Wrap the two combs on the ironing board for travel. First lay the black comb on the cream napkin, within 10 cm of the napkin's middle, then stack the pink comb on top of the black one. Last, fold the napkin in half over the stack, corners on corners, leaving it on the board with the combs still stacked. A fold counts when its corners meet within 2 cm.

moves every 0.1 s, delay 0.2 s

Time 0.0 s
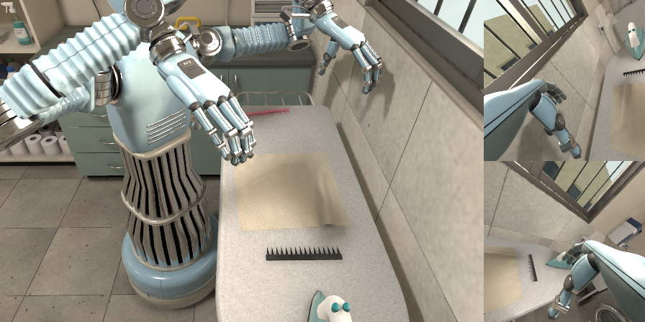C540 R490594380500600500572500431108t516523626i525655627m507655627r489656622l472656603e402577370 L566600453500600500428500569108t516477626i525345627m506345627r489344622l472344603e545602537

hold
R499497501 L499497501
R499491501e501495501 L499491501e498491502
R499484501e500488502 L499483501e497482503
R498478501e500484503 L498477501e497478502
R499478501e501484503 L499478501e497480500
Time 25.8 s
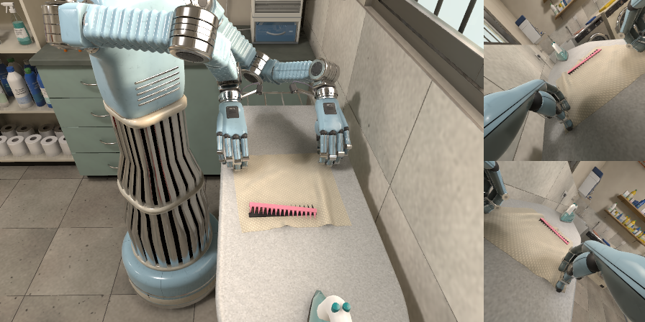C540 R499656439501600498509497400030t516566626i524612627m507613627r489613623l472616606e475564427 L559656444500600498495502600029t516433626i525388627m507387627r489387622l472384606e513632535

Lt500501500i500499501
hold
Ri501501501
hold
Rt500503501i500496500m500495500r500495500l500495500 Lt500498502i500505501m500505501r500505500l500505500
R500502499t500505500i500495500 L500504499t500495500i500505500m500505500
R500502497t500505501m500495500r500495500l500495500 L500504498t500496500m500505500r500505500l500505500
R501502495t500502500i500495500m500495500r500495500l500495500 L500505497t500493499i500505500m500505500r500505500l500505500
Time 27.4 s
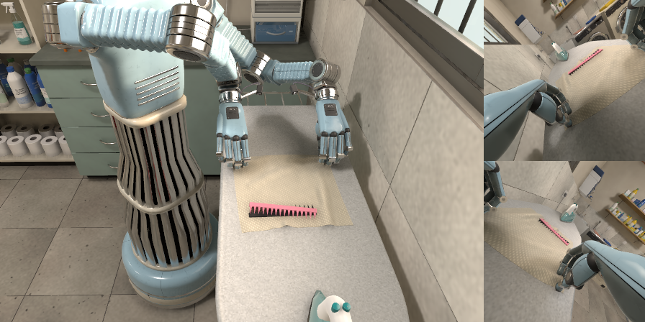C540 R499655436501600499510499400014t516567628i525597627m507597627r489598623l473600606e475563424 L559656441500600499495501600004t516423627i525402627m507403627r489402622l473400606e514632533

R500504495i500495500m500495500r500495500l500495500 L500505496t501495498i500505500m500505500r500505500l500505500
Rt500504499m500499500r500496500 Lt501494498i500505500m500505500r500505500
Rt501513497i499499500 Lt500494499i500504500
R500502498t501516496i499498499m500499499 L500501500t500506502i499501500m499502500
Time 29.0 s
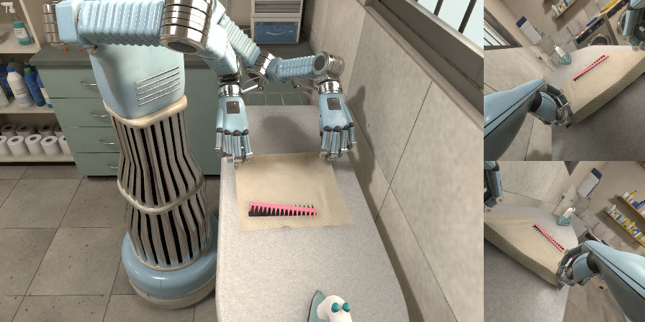C540 R499649433501600498509498400000t516579626i525592627m506592627r489590623l472593606e473557421 L559649438500600498495502600000t516423627i525411627m507410627r489410622l473407606e517629530

Rm500495499
R500497497 L500497497
R500489489 L501489488
R501483480 L501483479
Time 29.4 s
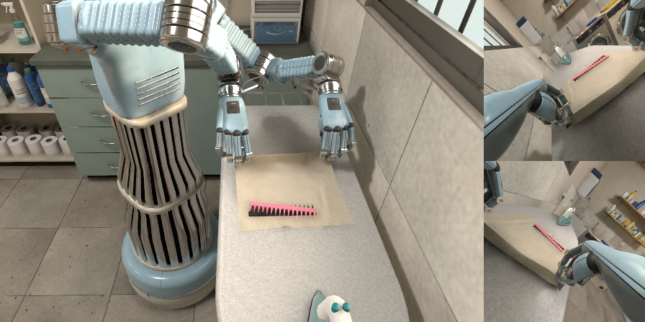C540 R500648432501600498509498400000t516579626i525592627m506592628r489590623l472593606e473556421 L559648437500600498495502600000t516423627i525411627m507410627r489410622l473407606e518629530

R502480474 L501480473
R502480470 L502480470
R502483468 L503483467500499500500
R502487467 L503486465
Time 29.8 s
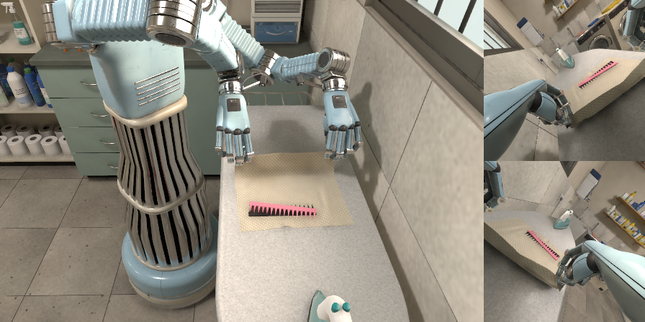C540 R501640422501600498509498400000t516579626i525592627m506592628r489590623l472593606e467548413 L560640426500600499495501600000t516423627i525411627m507410627r489410622l473407606e523625520

R503490466500501500500 L502490464500499500500
R503493464 L502493464500499499500
R503498464501500500500 L503498463500499499500
R502503464 L503502463
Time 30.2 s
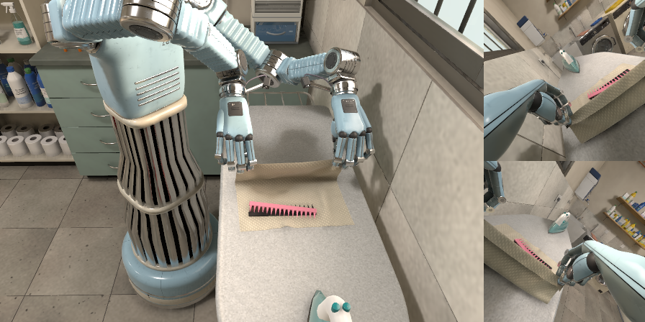C540 R502636407500600498509498400000t516579626i525591627m506592628r489590623l472593606e459544404 L561636411500600499494501600000t516423627i525411627m507410627r489410622l473407606e526619506

R502507465 L502507464500499499500
R503511466i498494498 L502512465
R502516468 L503516467500499499500
R502520471500501500500 L503520469
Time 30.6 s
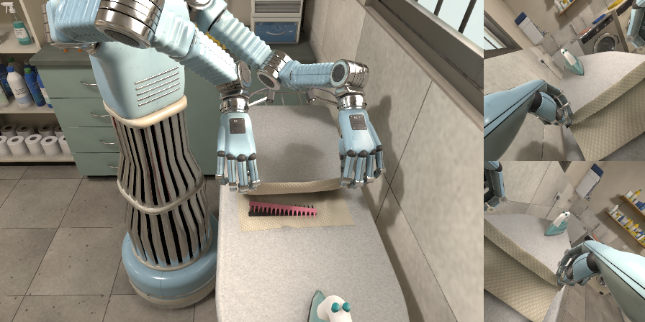C540 R503639391500600500509500400000t516579626i525592627m506592628r489590623l472593606e453545397 L563639395500600500493500600000t516423627i525411627m507410627r489410622l473407606e525614493

R502524476 L502525474
R502524481t501509497 L502526480499499500500
R501521488 L501522487
R500515494 L500515492
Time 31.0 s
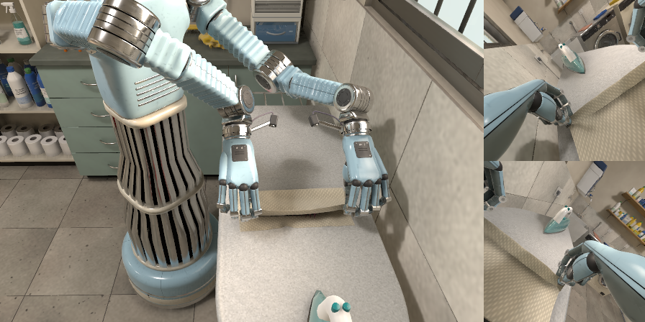C540 R504648380499600500508500400000t516579626i525592627m506592628r489590623l472593606e452552393 L564648383499600501492499600000t516423627i525411627m507410627r489410622l473407606e522610481

L500508497
R500501500
hold
L500500501
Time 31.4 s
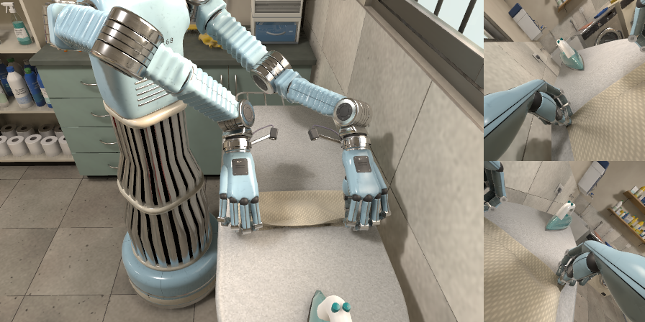C540 R504652378500600500508500400000t516580626i525592628m507592628r489590623l472593606e453555393 L564653381499600500492500600000t516423627i525411627m507410627r489410622l473407606e521609479

hold
Lt501491497
Rt500503499i500499499m500501499r500505500l499505501 L500500500t501496499i500499500m500497500r500494501l499495501
Rt500491501i501513500m500514500r500516501l499513502 Lt500507501i501485501m500486501r500484501l499487502
R500501500t500482502i500522501m500524500r500521501l498523500 L500501500t500516501i501478501m500479501r500478501l499480502
Ri500522501m500520500r500523500l500519500 Lt500518501i502474500m500475500r500477499l500478500
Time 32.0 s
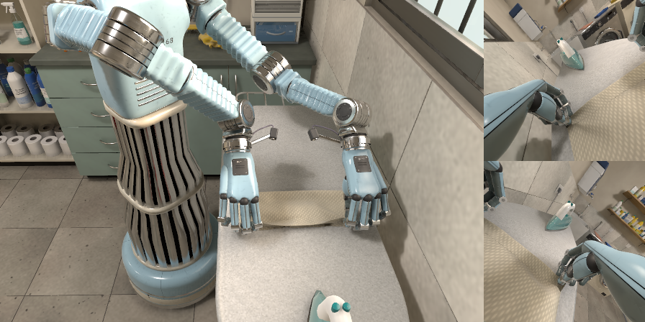C540 R504652378500600500508500400000t516580626i525593628m507593628r489593623l472596607e453555393 L564653381500600500492500600000t516423627i525409627m507408627r489407623l472404607e521609479

Rt500489501i499516499m500515499r500515499l501514499 Li499483499m500482499l501486499
R499499501t500494500r500509499l502509499 L499499500t500506500i499491499r500491499l501490498
R499497501t500496499 L499497500t500503500
R500494500t500497498 L500495500t500499499
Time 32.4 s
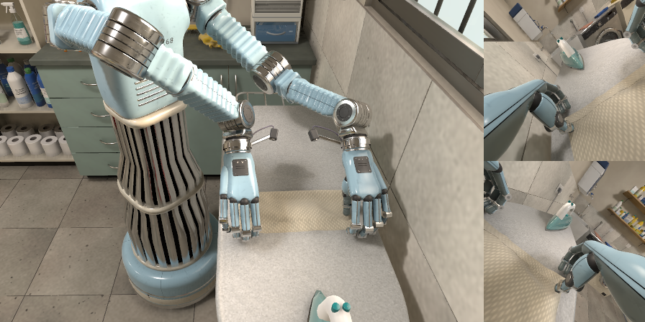C540 R504653378500600500508500400038t516562628i525617628m507617628r489618623l472618608e453556393 L564653381500600500492500600042t516440628i526382627m507382628r489382622l472381608e521609479

R500489500l500501499 L500489501t501498498
R499484501 L499483501
R498477502 L498476502
R496471503 L498471504
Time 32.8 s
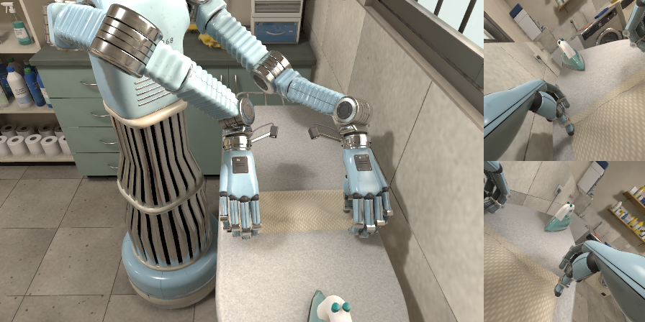C540 R504649378500600500508500400045t516558628i525619627m507620627r489620623l473623606e451552393 L564650381500600500492500600045t516441628i525380627m507380627r489380622l472377607e522609480

R490469506 L494469509
R485470509 L490470514500500500500
R481472512 L488472519
R480473513500500500500e486476501 L486473521
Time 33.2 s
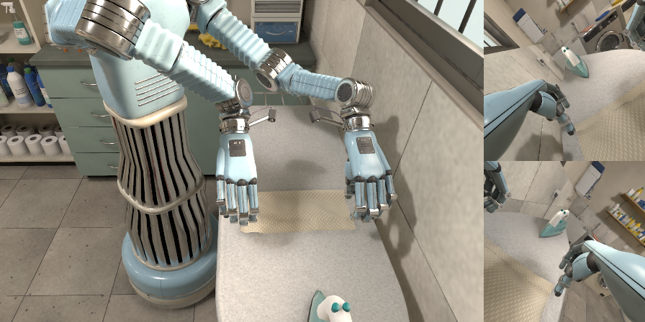C540 R501637380500600499508499400045t516558627i525619627m507620627r489620623l472623606e446542392 L562637384500600500492500600045t516441628i525380627m507380627r489380622l472377606e524609484

R481476512e487478502 L487476520
R482479511e487481501 L488478517
R486484509e490486501 L490483513
R490488506e493491501 L493488509
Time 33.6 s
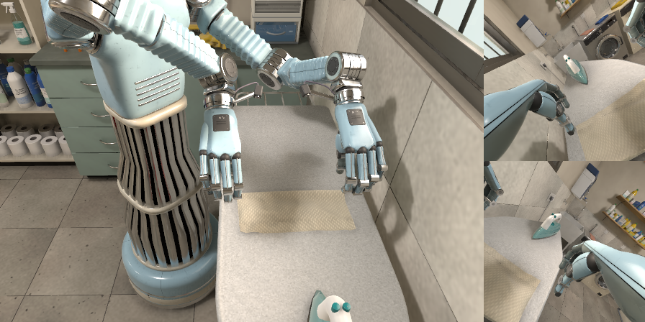C540 R493626386501600499508499400045t516558627i525619627m507620627r489620623l472623606e440533392 L557626392501600500491501600045t516441628i525380627m507380627r489380622l472377606e526611491

R495493503e496494501 L497494505
R498498501
hold
hold
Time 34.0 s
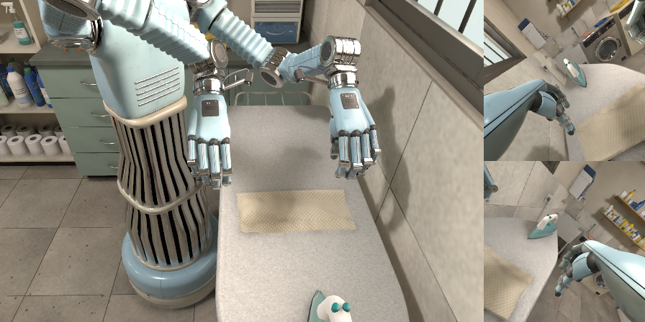C540 R489621388501600499508499400045t516558627i525619627m507620627r489620623l472623606e438530392 L554622396500600500491500600045t516441628i525380627m507380627r489380622l472377606e527611493

R505506494499500500500 L503506493499500500500
R511514487497500500500 L507514484497500500500
R515521480495500500500 L510522477495500499500
R518525477494500499500 L513525473494500499500
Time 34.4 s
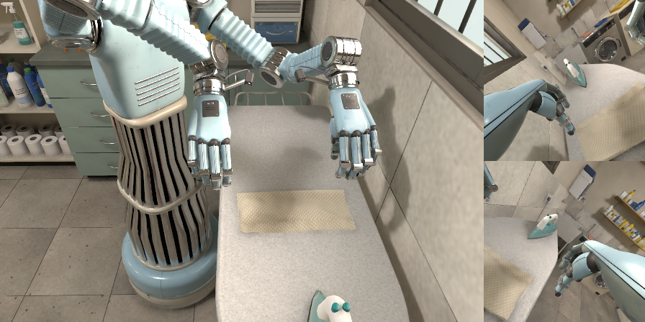C540 R491623386500600498508498400045t516558627i525619627m507620627r489620623l472623606e440533392 L555623394500600499492501600045t516441628i525380627m507380627r489380622l472377606e526611491

R519528476494500499500 L513527471494500499500
R519530476495500499500 L513529471494500499500
R516532479496500499500 L511532474495499499500
R512532483496499499500 L510532479496499499500
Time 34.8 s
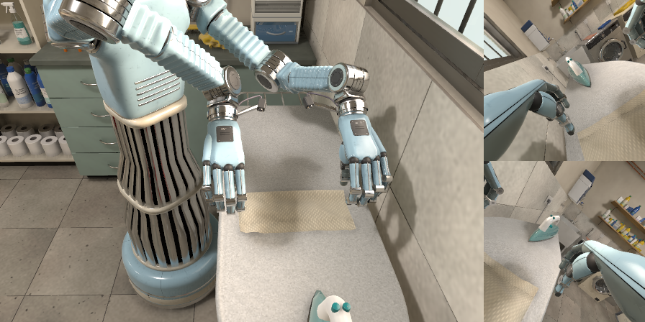C540 R499635376500600490508490401045t516558627i525619627m507620627r489620623l472623606e448544392 L561635381500600491492509599045t516441628i525380627m507380627r489380622l472377606e523611483

R509527489 L507527486
R506521493 L504521491
R503516497499500499500 L501516496
R500513499 L500513499
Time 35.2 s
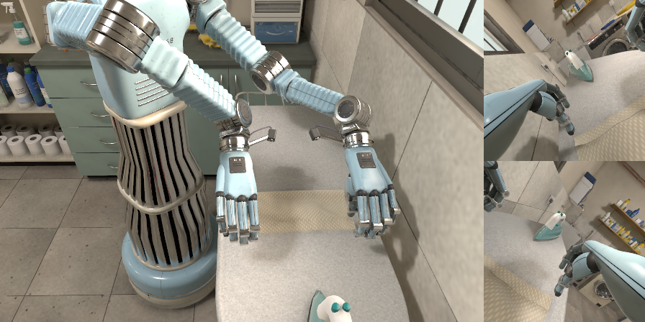C540 R504647369501599486508486401045t516558627i525619627m507620627r489620623l472623606e452555393 L564648373500599487492513599045t516441628i525380627m507380627r489380622l472377606e520607475

R500510500 L500511500
R500508501 L500508500
R500506500 L500506500
R499504500 L500504500
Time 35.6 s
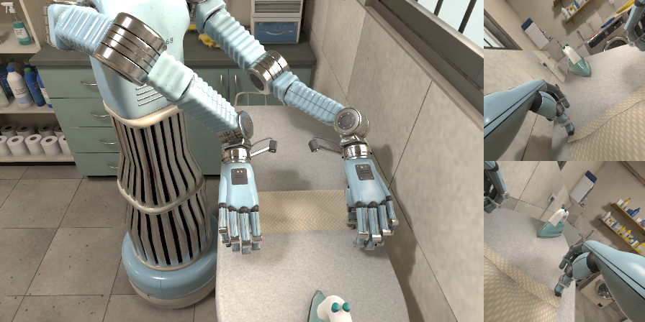C540 R504653368501599486508486401045t516558627i525619627m507620627r489620623l472623606e454559393 L565653372501599487492513599045t516441628i525380627m507380627r489380622l472377606e518606473

R499502500 L500502500
hold
R500501498 L500501499
R500501497 L500501498
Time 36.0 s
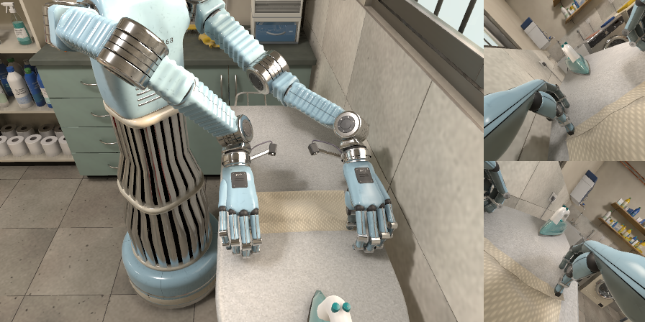C540 R504654368502599486508486401045t516558627i525619627m507620627r489620623l472623606e454560393 L565655372501599487492513599045t516441628i525380627m507380627r489380622l472377606e518606473

R499500495 L501501497t499500500
R499500494 L501501496
R500501494 L501501496
R500501494 L501501496
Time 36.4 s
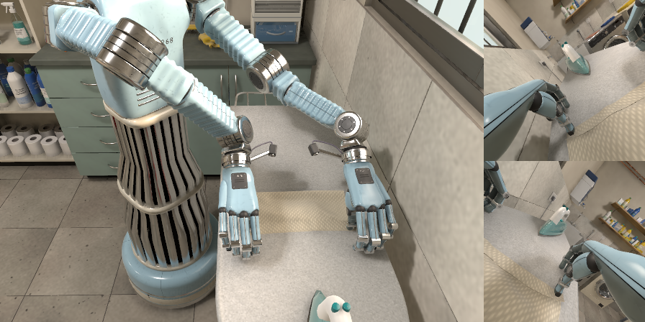C540 R504654367501599486508486401045t516558627i525619627m507620627r489620623l472623606e453560393 L565655371501599487492513599046t516442628i525380627m507380627r489380622l472377606e518603471

R500500495 L502501496499500500500
R500500496
R500498497 L500499498t500499499
R500496499 L500497499
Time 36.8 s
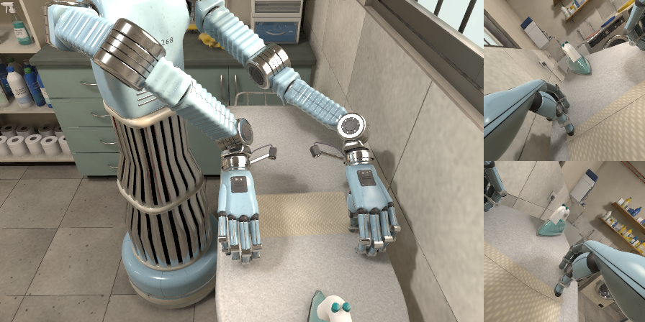C540 R504655365501599486508486401045t516558627i525619627m507620627r489620623l472623606e452560392 L566655370501599486491514599046t516442628i525380627m507380627r489380622l472377606e518598467

R500492500 L500492500
R500487501 L500487501t500501500
R500482501 L499482501
R499480500 L499480500
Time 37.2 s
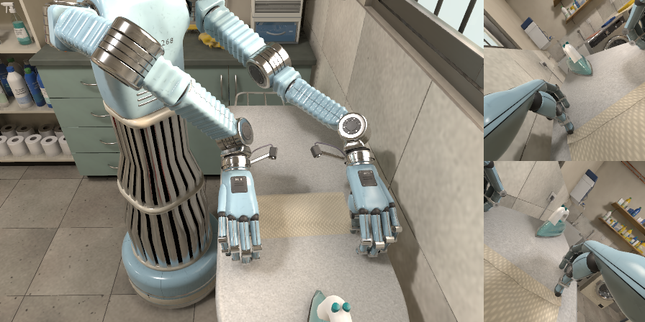C540 R504652364501599486508486401045t516558627i525619627m507620627r489620623l472623606e452558392 L566653369501599486492514599043t516439627i525380627m507380627r489380622l472377606e518600469

R499487500 L500486500t500502500
R500495500
hold
hold
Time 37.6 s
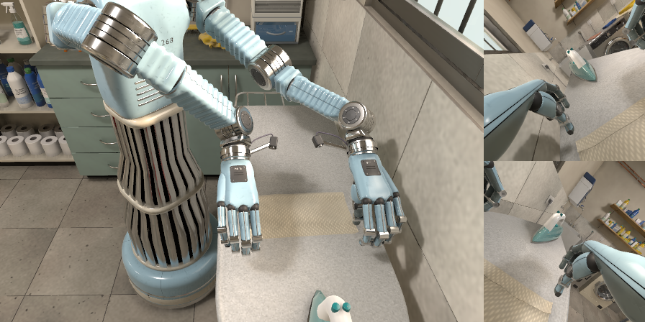C540 R504646364502599486508486401045t516558627i525619627m507620627r489620623l472623606e450553391 L566646369501599486491514599044t516441627i525380627m507380627r489380622l472377606e519601471

R495489504501500500500 L497488505501500500500
R489477508502500500500 L493477511
R482468514503500500500 L488468519502500500500
R476466518503500500500e481466499 L483466525504500500500
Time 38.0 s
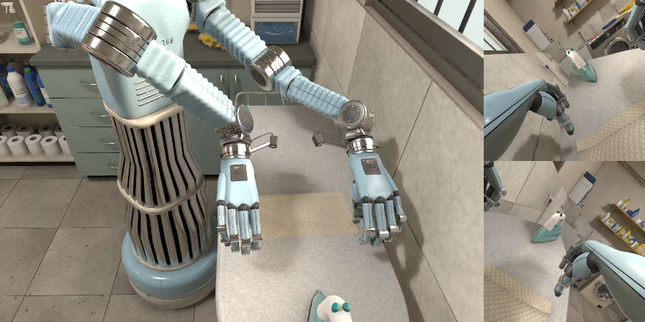C540 R503643365502599487508487401045t516558627i525619627m507620627r489620623l472623606e448549390 L565643371501599487491513599045t516441627i525380627m507380627r489380622l472377606e521605475

R470467522504500501500 L479467531505500501500
R466471525506500501500 L477471535505501501500
R466474525506501501500 L477474535506501501500
R469477524505501501500 L479477532506501502500
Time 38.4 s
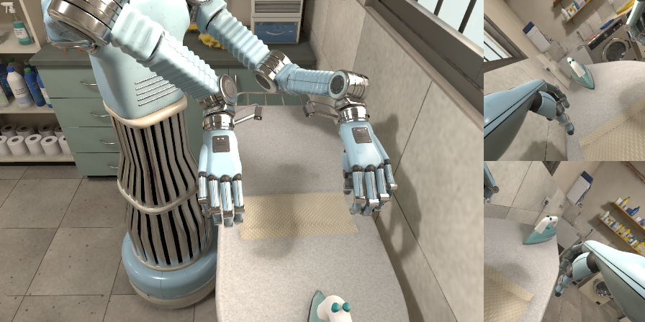C540 R492629374502600492509492401045t516558627i525619627m507620627r489620623l472623606e437534389 L557629383501600492491508599045t516441627i525380627m507380627r489380622l472377606e524612487

R476483519504500501500 L484482525504501502500
R483489513503500501500 L489488518503500501500
R491494506 L494493509
R497498501501500501500
